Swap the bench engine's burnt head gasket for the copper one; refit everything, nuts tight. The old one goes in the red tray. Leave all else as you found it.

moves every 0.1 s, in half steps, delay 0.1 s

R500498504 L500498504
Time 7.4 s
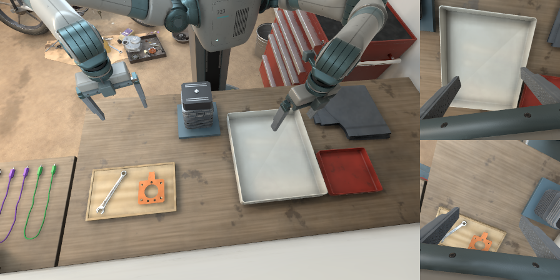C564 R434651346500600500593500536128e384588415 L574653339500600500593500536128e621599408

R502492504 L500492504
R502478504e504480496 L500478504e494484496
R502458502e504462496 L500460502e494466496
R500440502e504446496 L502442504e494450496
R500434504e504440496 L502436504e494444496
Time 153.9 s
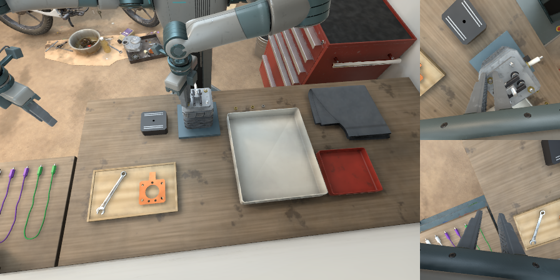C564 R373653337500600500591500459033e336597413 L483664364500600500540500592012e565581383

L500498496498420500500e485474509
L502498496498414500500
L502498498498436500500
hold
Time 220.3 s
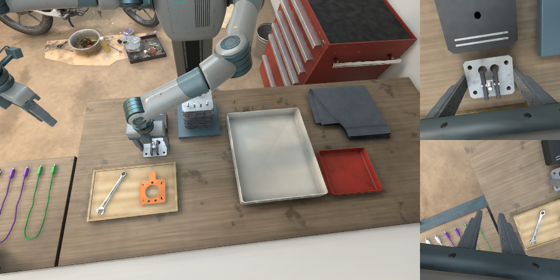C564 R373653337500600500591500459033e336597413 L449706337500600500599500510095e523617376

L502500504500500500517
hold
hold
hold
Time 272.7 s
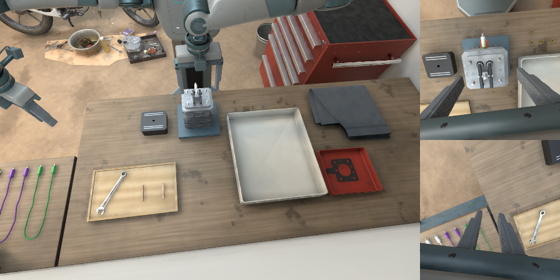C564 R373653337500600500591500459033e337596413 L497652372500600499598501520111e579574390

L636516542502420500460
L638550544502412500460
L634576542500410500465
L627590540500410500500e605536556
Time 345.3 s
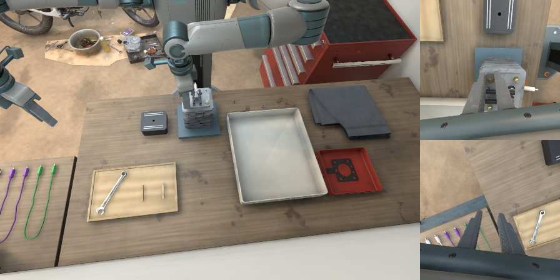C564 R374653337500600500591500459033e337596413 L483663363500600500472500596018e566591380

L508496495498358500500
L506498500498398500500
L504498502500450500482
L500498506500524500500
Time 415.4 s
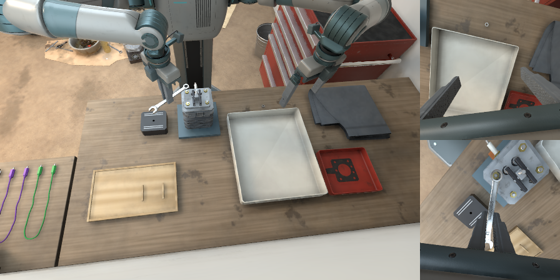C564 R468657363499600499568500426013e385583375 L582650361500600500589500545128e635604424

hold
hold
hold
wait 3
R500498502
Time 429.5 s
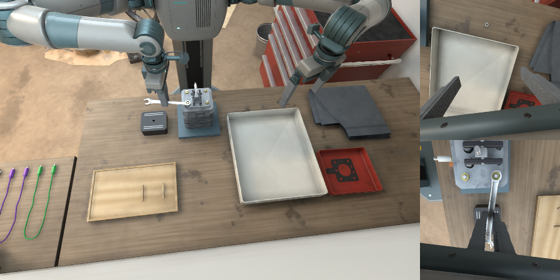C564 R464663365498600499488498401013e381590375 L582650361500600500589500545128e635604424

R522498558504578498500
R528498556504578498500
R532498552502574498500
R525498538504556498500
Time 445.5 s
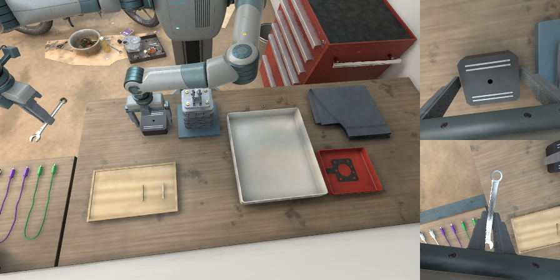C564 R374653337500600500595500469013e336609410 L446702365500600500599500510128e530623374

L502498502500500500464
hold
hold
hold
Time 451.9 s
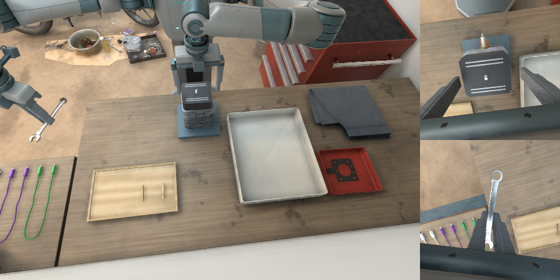C564 R373653337500600500595500469013e336609410 L496652372500600499599500514127e579595382

L646490541500464500460e635498566
L656518544502460500460e644518575
L654544544502458500460e640538580
L646570543502458500460e631554582
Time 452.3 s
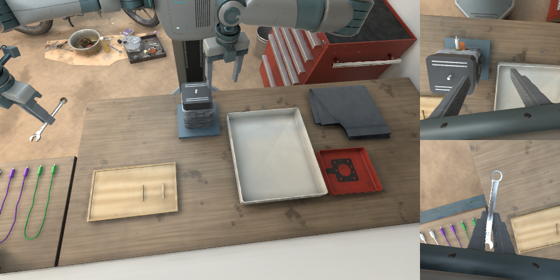C564 R374652337500600500595500469013e336609410 L519651378499600499594501533070e599594392

L639588540502458500468e623564587
L633600540502458500500e613570592
L631604538502458498500
L631606540500458498500
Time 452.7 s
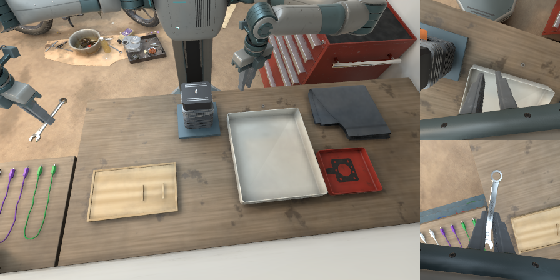C564 R373653337500600500595500469013e336609410 L541665384499600500584501555022e621603407

L631606538500458498500
L619606535500462500500
L601606530500468500500
L572596523500478500500e542550571
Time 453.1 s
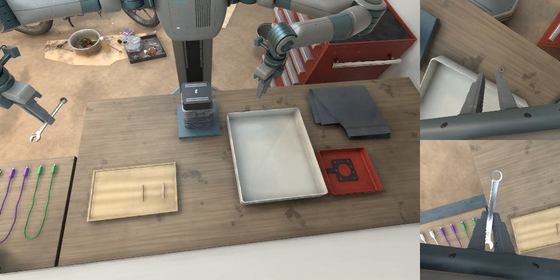C564 R374652337500600500595500469013e336609410 L561682390499600500569501572022e637615425

L543578515e521534539
L519552507500494498500
L506528504
hold
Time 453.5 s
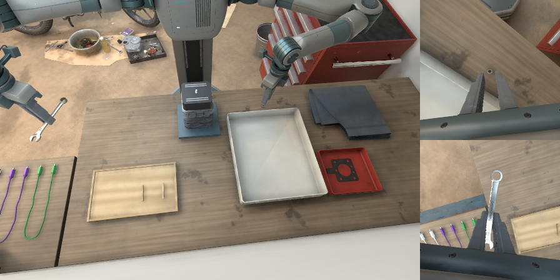C564 R374653337500600500595500469013e336609410 L569695392500600500563500577022e642622434

L500502502
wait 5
L500500502
hold
hold
L500510500
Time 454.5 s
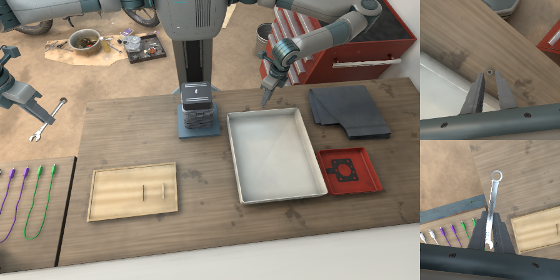C564 R374652337500600500595500469013e336609410 L569696392500600500563500577022e642623434

L500522500500502500500
L500540500500504500500
L502552500
L502548502
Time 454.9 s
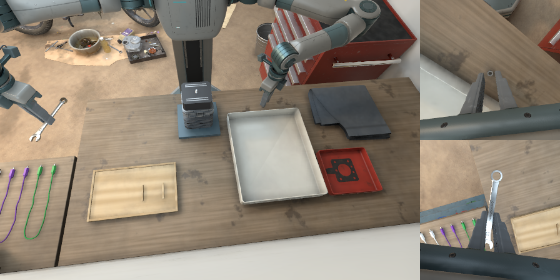C564 R374652337500600500595500469013e336609410 L568700392500600500564500577022e642624434

L502534502
L500518502
hold
hold
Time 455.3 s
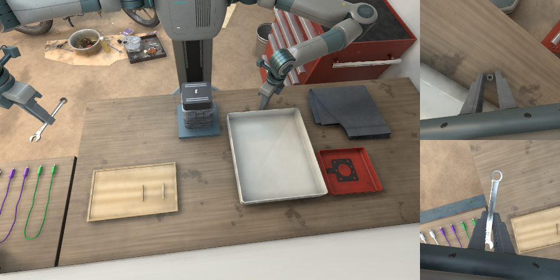C564 R374652337500600500595500469013e336609410 L569706391500600500565500576022e642628434

hold
hold
L500498502500500500477
hold
hold
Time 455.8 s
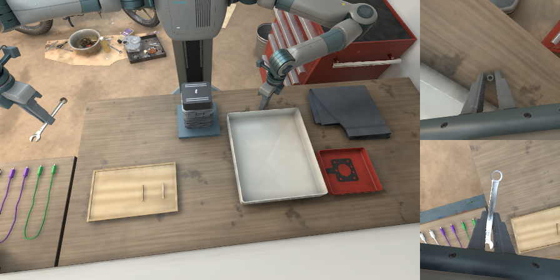C564 R374652337500600500595500469013e336609410 L568706391500600500565500576012e642628433

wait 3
L498482502
L494458500500496500500
L480420496498488500500
Re504500494 L459388491500480500500e479444457
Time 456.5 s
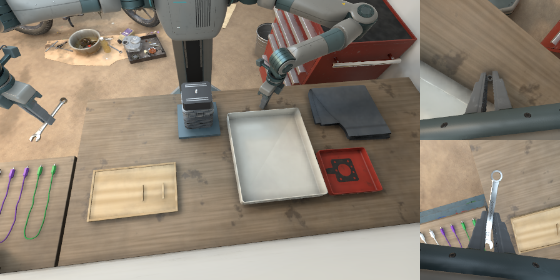C564 R374652337500600500595500469013e336609410 L568704391500600500564500577012e641627433

L431374483500470500500e456432425
L406372477500464500500e434424401
L385378471500460500500e417426386
L373384470500460502500e403422385
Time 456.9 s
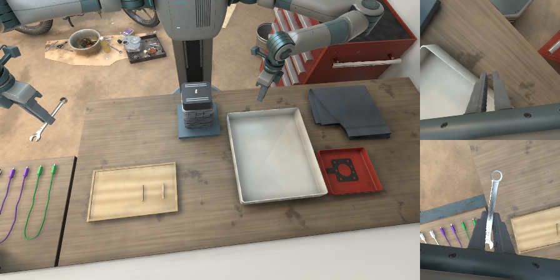C564 R374652337500600500595500469013e336609410 L559685389500600500553500585012e636617424

L367388468500460502500e391420388
L365392468500460502500e382418397
L365394468500458500500e377416407
L363396468500458502500e372416419
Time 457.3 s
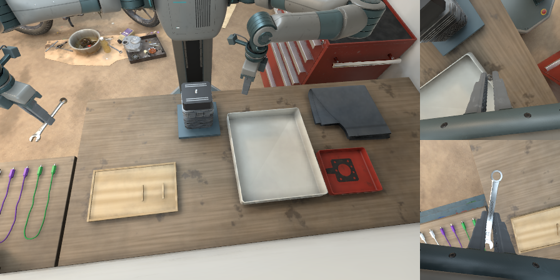C564 R374653337500600500595500469013e336609410 L538667383500600500532500595012e620604405

L359408465500458502500e366420428
L353424463498460502500
L351452463498460500500
L357474465498464500500
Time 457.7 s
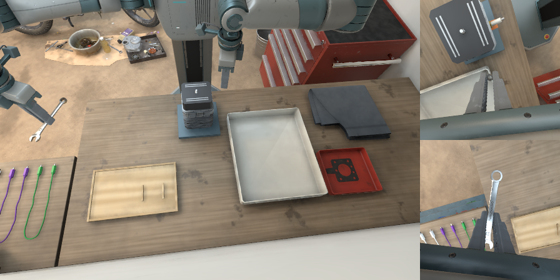C564 R373652337500600500595500469013e336609410 L515652377500600500509499600012e598590393

L388496472498472502500
L422508482498480502500
L461512491
hold
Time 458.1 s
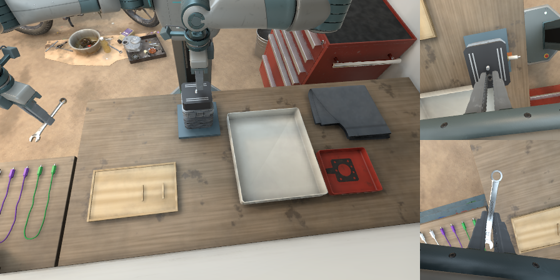C564 R373653337500600500595500469013e336609410 L495649372501600500492500600012e579586385

hold
hold
hold
L500502502
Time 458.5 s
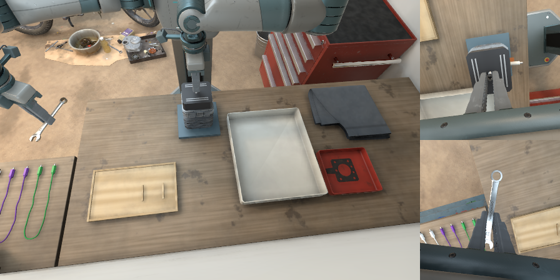C564 R374652337500600500595500469013e336609410 L493650371500600500489500599012e577587384

L500504502
L500510504
L502514504
L502514504
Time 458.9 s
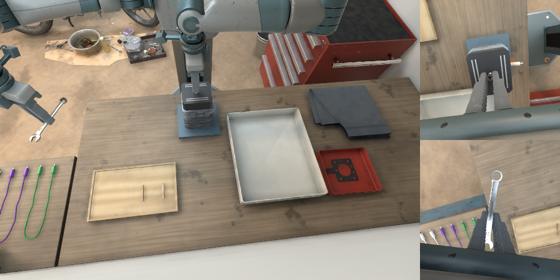C564 R373653337500600500595500469013e336609410 L492651371500600500489500599012e576587384

L502510502
L502506502
hold
hold
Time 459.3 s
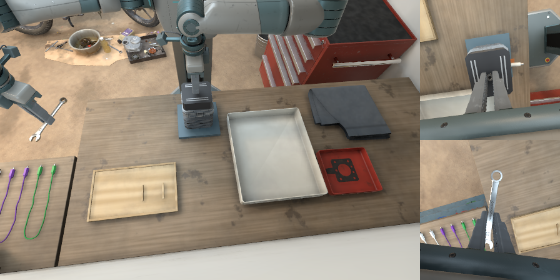C564 R374652337500600500595500469013e336609410 L492653371500600500489500599012e576588384

L502498502
L502490502
L502476502
L502462502
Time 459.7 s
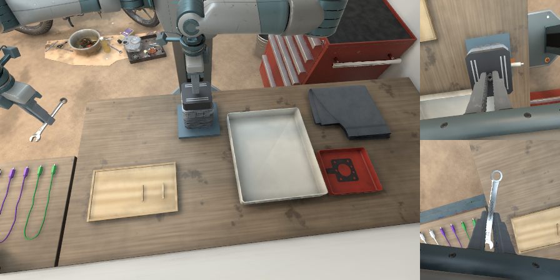C564 R374653337500600500595500469013e336609410 L492652371500600500489500599012e576588384

L502460504
L502468504
L502480504
hold
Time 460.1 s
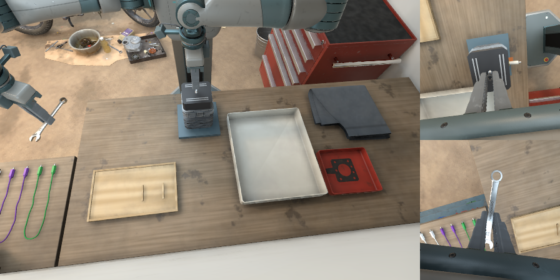C564 R374652337500600500595500469013e336609410 L493647371500600500489500599012e576585385

hold
hold
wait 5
L502502504
L502506504
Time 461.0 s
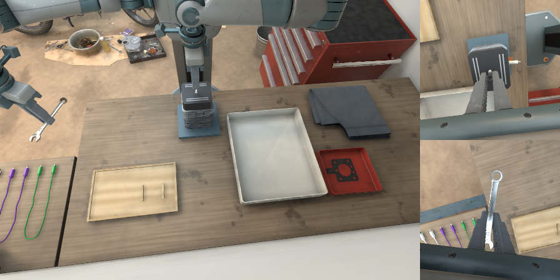C564 R374653337500600500595500469013e336609410 L493646371500600500489500599012e576585385

L504514504e500504500
L504518502
L504522502
L502522502
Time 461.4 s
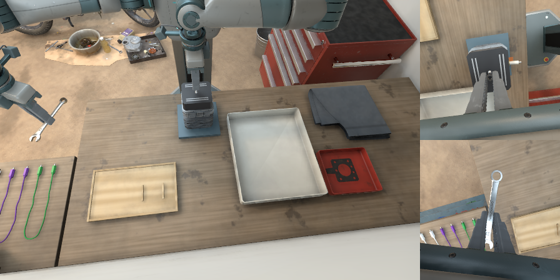C564 R373653337500600500595500469013e336609410 L493648371500600500489500599012e576585385

L502524504
L502522504
L502516504
L502510502
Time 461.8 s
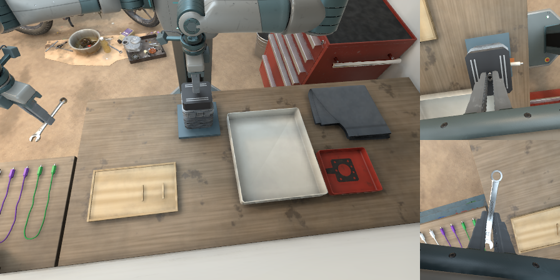C564 R374653337500600500595500469013e336609410 L493652371500600500489500599012e577587384

hold
hold
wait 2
L502502504
L502504504
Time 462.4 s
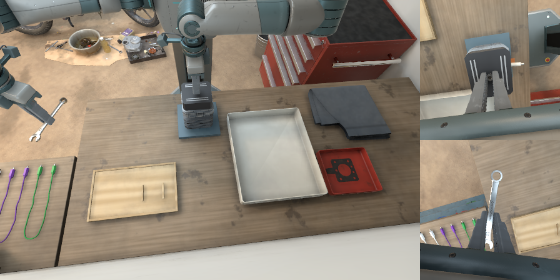C564 R374653337500600500595500469013e336609410 L493654371500600500489500599012e577588384

L502506504
L502506502
hold
L500500504500508500500
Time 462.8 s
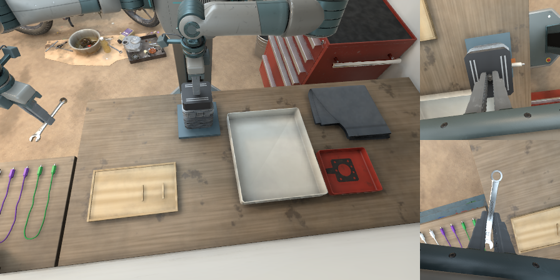C564 R374653337500600500595500469013e336609410 L493655371500600499489501599012e577588384

L500500504500546500500
L500500504500592500500
L500500504502626500500
L500500504502644500500e497540486
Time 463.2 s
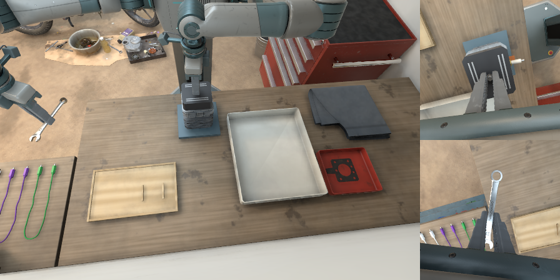C564 R374653337500600500595500469013e336609410 L493655371500600500502500600012e577590383

L500500504500648500500
L500500504500650500500
L502500504500652500500
L502500504500652500500
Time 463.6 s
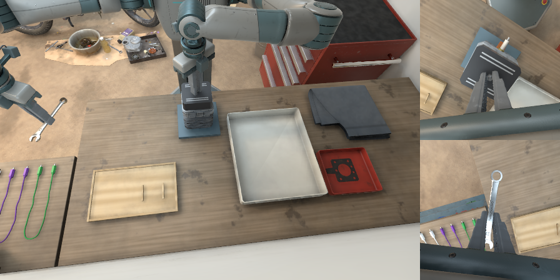C564 R374652337500600500595500469013e336609410 L493655371500600500571500570012e577596381

L502500504500652500500e495538490
L502500504500644500500
L502500504500604500500
hold
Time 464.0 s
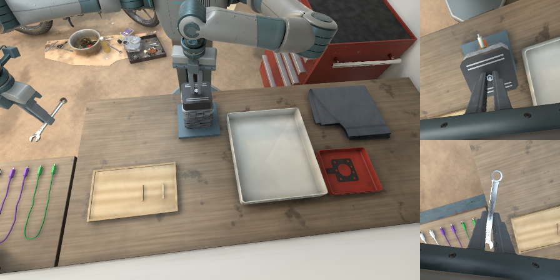C564 R373653337500600500595500469013e336609410 L493655371500600500599500484012e576602380

hold
hold
hold
hold
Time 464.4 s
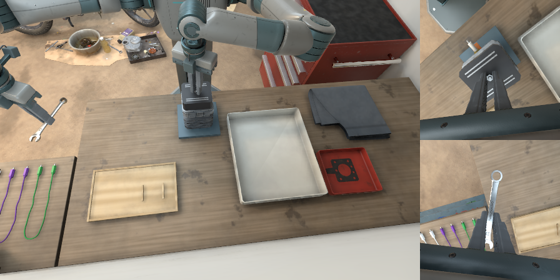C564 R373653337500600500595500469013e336609410 L493655371500600500592500460012e576604379

L502500504500454500510e503458510
L502498504500408500506
L502498504500370500500e503438516
L500496502500356500500
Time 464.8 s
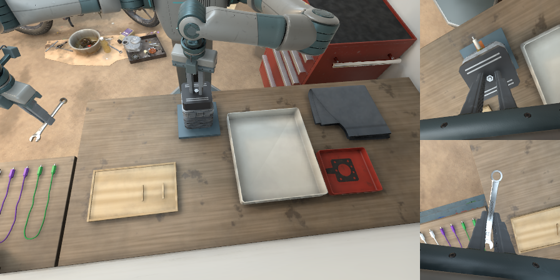C564 R374653337500600500595500469013e336609410 L493655371500600500599500487018e577599380

L500498502500352502500
L502498502500350502500
L502498502500350502500e501462512
L502496502500350500500
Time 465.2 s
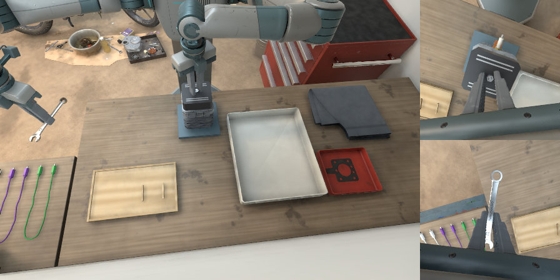C564 R373653337500600500595500469013e336609410 L493655371500600500583500556018e577592382

L502496502500350500500
L502498504500358500500e495460514
L502498502498396500500
L502498502500450502482
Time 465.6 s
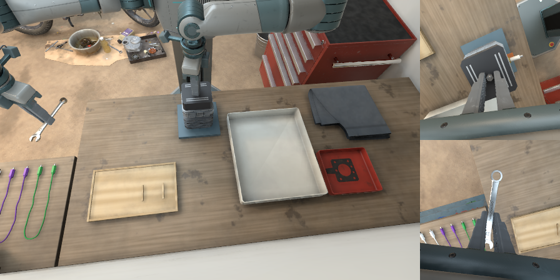C564 R373653337500600500595500469013e336609410 L493655371500600500506500600018e577585385

L502498502500524502500
L502498504500586500500
L502498504500626500500e499540484
L502498504500642500500
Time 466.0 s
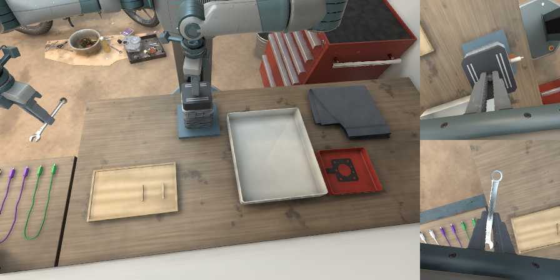C564 R374653337500600500595500469013e336609410 L493655371500600500519500598012e577585385

L502498504500648500500
L502498504500648500500e497544484
L502498504500650500500
L502498504500650500500
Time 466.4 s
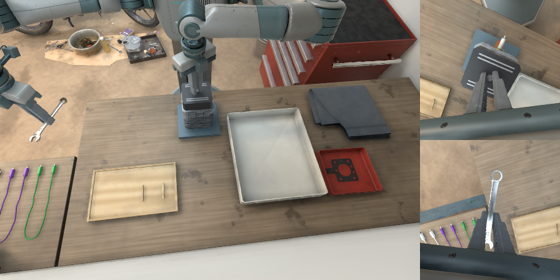C564 R374653337500600500595500469013e336609410 L493655371500600500579500562012e577592383

L502498504500650500500e493538488
L502498504500642500500
L502498504500602498500
L502498504500550498510
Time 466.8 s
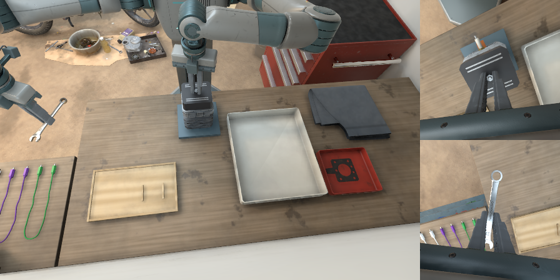C564 R373653337500600500595500469013e336609410 L493655371500600500597500475012e577598381

L502498504500476500506
L502498504500416500500
L502500502500376500500e501468508
L500500502500358500500
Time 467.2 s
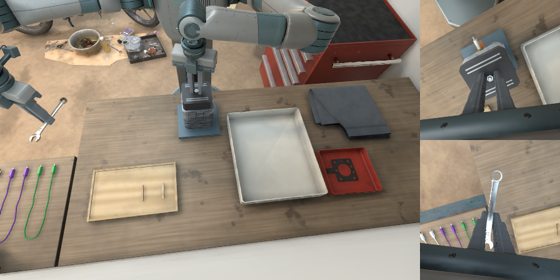C564 R374652337500600500595500469013e336609410 L493655371500600500599500487018e577598381

L500498502500352500500
L500498502498350500500
L502498502500350500500e501462512
L502498502498350500500
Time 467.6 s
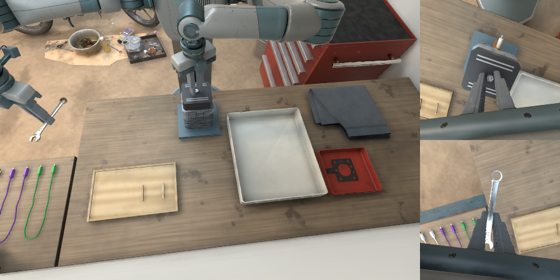C564 R374653337500600500595500469013e336609410 L493655371500600500577500564018e577592382

L502498502500350502500
L502498504500358502500
L502498502500396502500
L502498502500450500482
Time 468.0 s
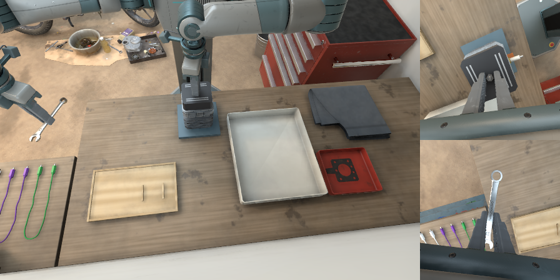C564 R374653337500600500595500469013e336609410 L493655371500600500515500599018e577586385

L502498502500524500500e498504498
L502498504498586500500
L502498504500626500500
L502498504500642500500
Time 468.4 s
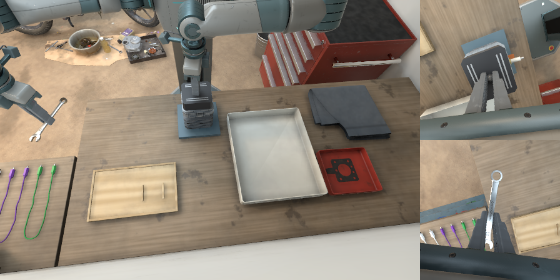C564 R373653337500600500595500469013e336609410 L493655371500600500519500598012e577585385

L502498504500648500500e499544484
L502498504500648500500
L502498504500650500500
L502498504500650500500
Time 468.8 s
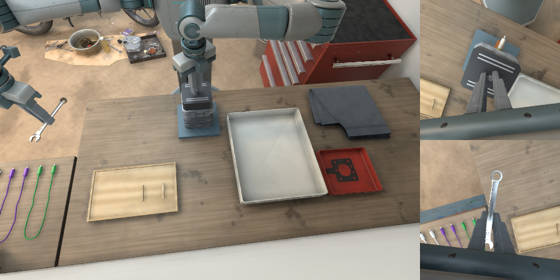C564 R374652337500600500595500469013e336609410 L493655371500600500579500562012e577592383

L502498504500650500500e493538488
L502498504500642500500
L502498504500602500500
L502498502500558500500
